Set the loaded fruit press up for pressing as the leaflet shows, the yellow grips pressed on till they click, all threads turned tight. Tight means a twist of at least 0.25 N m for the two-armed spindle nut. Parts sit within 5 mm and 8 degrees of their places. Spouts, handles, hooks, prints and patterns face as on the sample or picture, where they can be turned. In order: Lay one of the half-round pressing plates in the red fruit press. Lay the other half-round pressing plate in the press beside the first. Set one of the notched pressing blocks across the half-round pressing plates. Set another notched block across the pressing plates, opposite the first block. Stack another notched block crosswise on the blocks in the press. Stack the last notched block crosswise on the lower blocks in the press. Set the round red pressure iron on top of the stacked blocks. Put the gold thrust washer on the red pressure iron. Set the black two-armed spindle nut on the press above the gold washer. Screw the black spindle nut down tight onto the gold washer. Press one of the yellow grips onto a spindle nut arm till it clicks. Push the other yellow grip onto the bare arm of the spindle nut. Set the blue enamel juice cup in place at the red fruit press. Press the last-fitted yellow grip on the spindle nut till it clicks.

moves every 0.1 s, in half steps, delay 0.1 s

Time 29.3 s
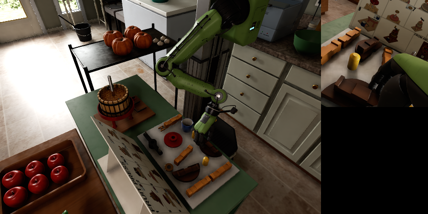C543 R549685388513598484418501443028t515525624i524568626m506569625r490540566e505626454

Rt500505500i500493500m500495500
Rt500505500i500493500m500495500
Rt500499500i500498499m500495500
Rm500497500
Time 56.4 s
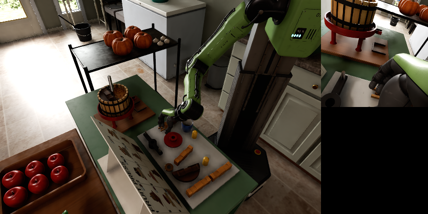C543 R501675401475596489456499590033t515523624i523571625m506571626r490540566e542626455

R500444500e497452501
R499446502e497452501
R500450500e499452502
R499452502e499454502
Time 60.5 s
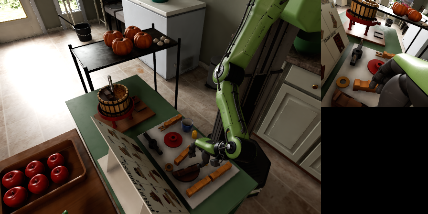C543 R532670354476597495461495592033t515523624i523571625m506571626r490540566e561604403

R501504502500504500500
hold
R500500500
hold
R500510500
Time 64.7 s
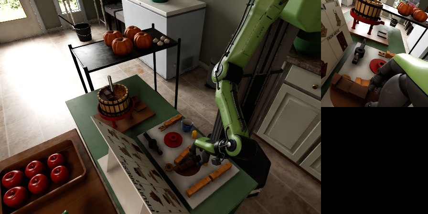C543 R532668354478597491452497588016t515530624i524561625m507561625r490542556e561605405

R498440504496464501500
R498448501496468501500
R500460503497476503500
R501474502498484501500
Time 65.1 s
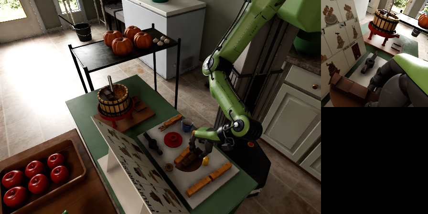C543 R532657354480597484433499574016t515530624i524561625m507561625r490542556e553603415

hold
hold
hold
hold
Rt504528489r500501500
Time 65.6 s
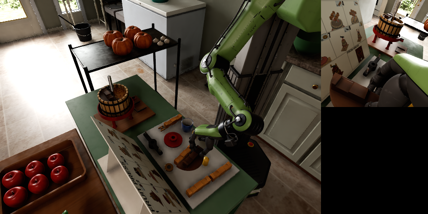C543 R532654355481597482429499570016t515530624i524561625m507561625r490542556e551602418

hold
hold
B500500496
B500500484
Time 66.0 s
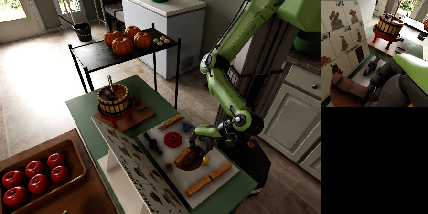C543 R532654355481597482429499571016t516530624i524561625m507561625r490543556e551602417

B500500465
B500500448
B500500436
R499500504 B500500432
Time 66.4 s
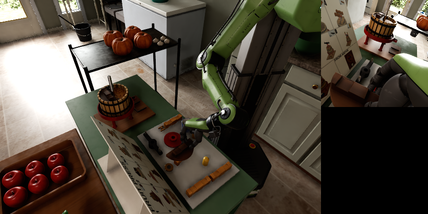C543 R522654366479597485437499578016t516530624i524561625m507561625r490543556e548602425

B500500434
B500500443
R501498498 B500500456
B500500473
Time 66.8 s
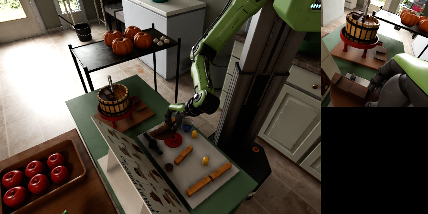C543 R508655389477597488452499588016t516530624i524561625m507561625r490543556e544602442

R501498498
R502498497
hold
hold
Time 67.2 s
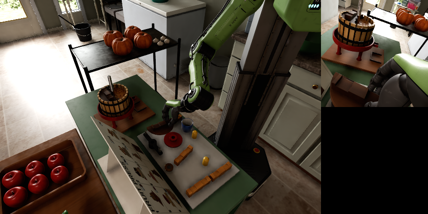C543 R506654392476597489455499589016t516530624i524561625m507561625r490543556e544603446

hold
hold
R500490500499496502500
R500480500498490503500
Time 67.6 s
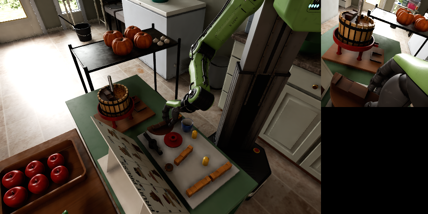C543 R506654392476597489455499589016t516530624i524561625m507561625r490543556e544603446

R502466501497482505500
R501458503496478507500
R501456503496478507500
R502462501498482506500
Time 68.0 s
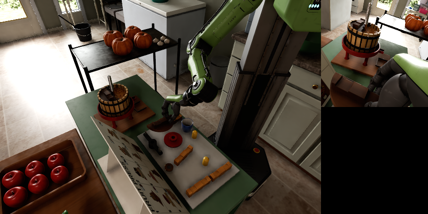C543 R506647392474595483444499583016t516530624i524561625m507561625r490543556e541600451

R500476500500488504500
hold
hold
hold
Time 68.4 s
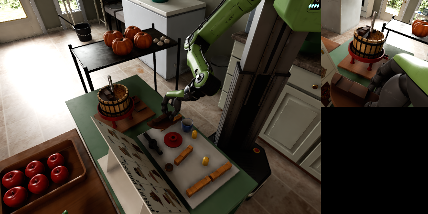C543 R506643392473595481438498578016t516530624i524561625m507561625r490543556e539598454

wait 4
R500504500
R500516500e500516500
R502528501e500530500
R502532501e500536500
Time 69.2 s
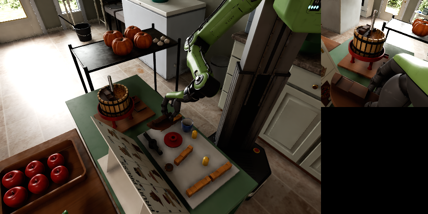C543 R506646392473595481438498578016t516530624i524561625m507561625r490543556e539599454

R500522500e500524500
hold
hold
hold
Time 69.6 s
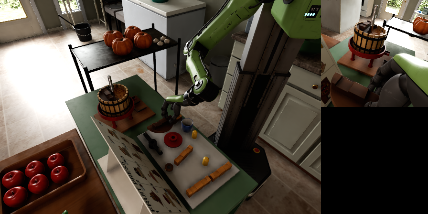C543 R506649392473595481438498578016t516530624i524561625m507561625r490543556e538604454

hold
Rt505529489m498486494 B500500499
B500500490
B500500474
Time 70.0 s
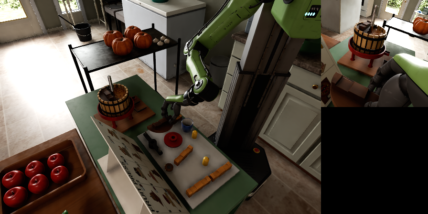C543 R506649392473594481438498579016t516530624i524562625m507561625r490543556e538604454

B500500457
B500500451
B500500458
Rt502529489 B500500477
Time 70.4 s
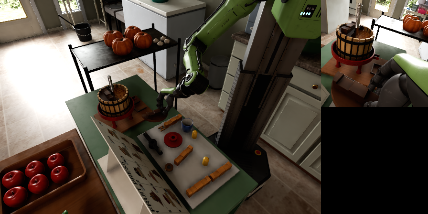C543 R499649408471595484448498585016t517530624i524562625m506560625r490543556e539604464

hold
R502498496
hold
hold
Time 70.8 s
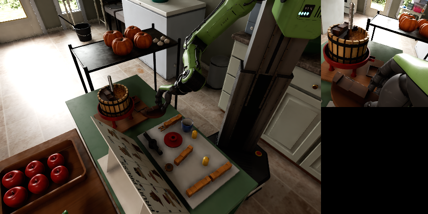C543 R498649411471594485450498587016t517530624i524562625m506561625r490543556e539604468

hold
hold
hold
R501490498499496502500
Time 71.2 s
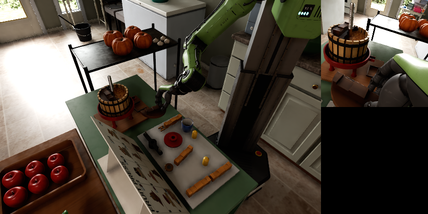C543 R498649411471594485450498586016t517530624i524562625m506561625r490543556e539604468

R502480501498492504500
R502468501499486506500
R502460501499482508500
R502456501499482508500
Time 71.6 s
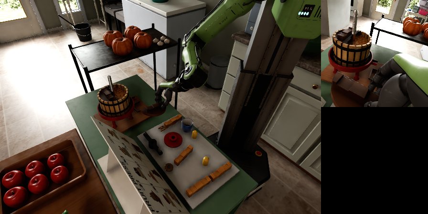C543 R498645411469593482444497583016t517530624i524562625m506561625r490543556e538602470

R502462501500484509500
R500476500
Rt502529489m499487495
hold
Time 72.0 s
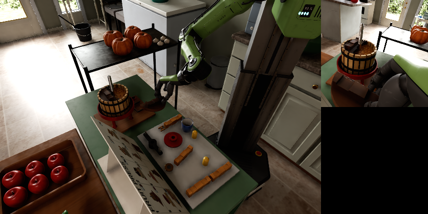C543 R498638411467592479437494577016t517530624i524562625m506561625r490543556e534598474

hold
R502500501
R502508501e499508502
R502522501e499522502
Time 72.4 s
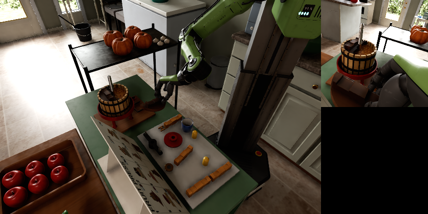C543 R498638411467592479437494577016t516530624i524562625m505561626r490543556e534598474

R500538500e500536500
R501550498e502544501
R501556498e504548502
R503552499e502548501
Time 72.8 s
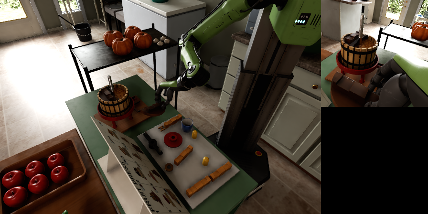C543 R498647411467592479437495577016t516530624i524562625m505561626r490543556e534604474

R503550499t502528489e502546501
R503546499e500546500
R501546498e500546500
R501544498e499544502
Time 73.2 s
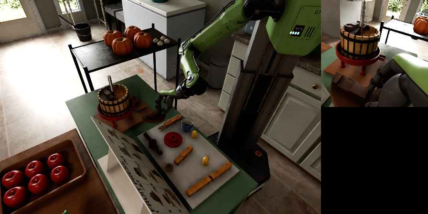C543 R498657411467592479437495577016t515530624i524562625m505561626r490543556e535615475

R501538498e497544501
R500524500e496532500
hold
hold
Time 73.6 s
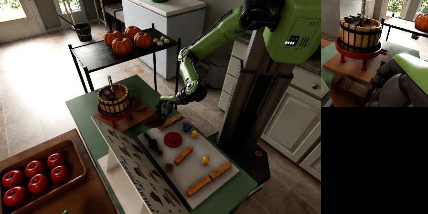C543 R498664411466592479437494577016t515530624i524562625m505561626r490543556e534624474

hold
R502500501
hold
B500500497
B500500486
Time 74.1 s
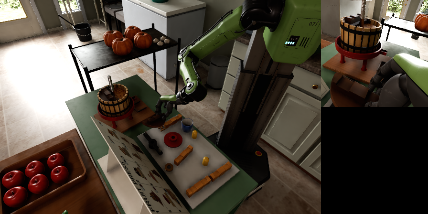C543 R498664411466592479437494577016t515530624i524562625m505561626r490543556e534624474

B500500468
B500500450
R500500504 B500500438
B500500434
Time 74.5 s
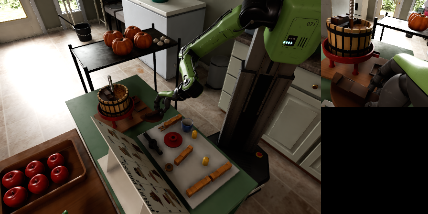C543 R495664422465592482443494582016t515530624i524562625m505561626r490543556e536624482

B500500436
B500500445
B500500459
B500500478
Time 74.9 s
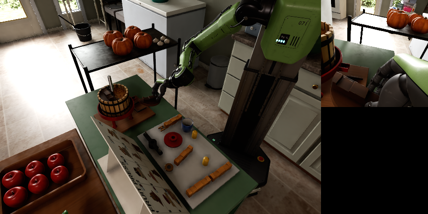C543 R492664448462592489459494591016t515530624i524562625m505561626r490543556e543623500

R498500498
R499500496
hold
hold
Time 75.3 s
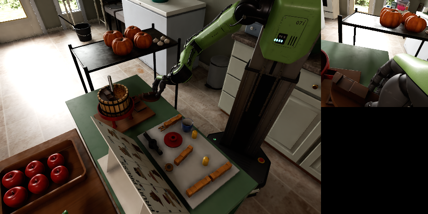C543 R491664453462592490463495593016t515530624i524562625m505561626r490543556e544624503

hold
R491498509502500502500
R478498517505498507500
R460498531507496511500
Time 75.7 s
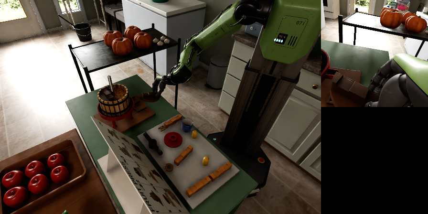C543 R491664454461592490463494593016t515530624i524562625m505561626r490543556e544623503

R446496544510494513500
R431492552512490516500
R419486554514488518500
R409484551512484520500
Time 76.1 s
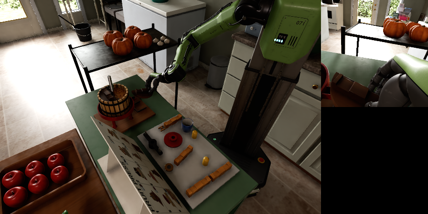C543 R480663462454589495459484590016t515530624i524562625m505561626r490543556e539615509

R405482547510480517500
R403480536508476515500t501528489i497485495m500486494
R400480528506474513500
R403480520503472508500
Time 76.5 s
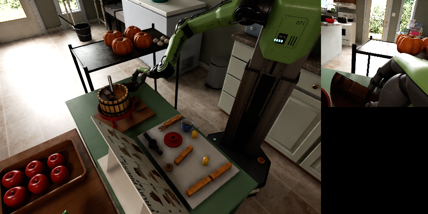C543 R460660471444583494450472582016t515530624i524562625m506561626r490543556e532600513

R408480513501470506500
R414480507501468504500
R423480502500468502500
R432478500498468500500
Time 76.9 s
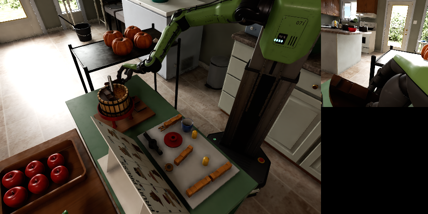C543 R440656474443580483435468569016t513530624i524561626m506562626r490543556e526590513

R440476499498468498500t504528489m499485493
R446474497498466498500
R454472496499466496500
R460468495499468494500
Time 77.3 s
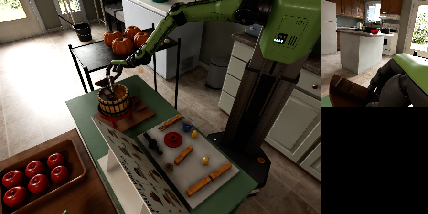C543 R427652474449581470420470552016t514530624i524561626m506562626r490543556e522582511

R465468494499468494500
R471466492499466494500
R479466493499466494500
R485462492499464494500
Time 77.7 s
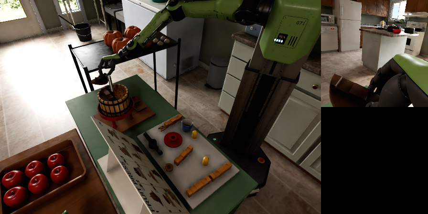C543 R420646472462582458409474532016t514530624i524561626m506561626r490543556e519575509

R493462493499464494500
R499458492499464494500
R507456493501464494500t505528489
R513454492503462492500
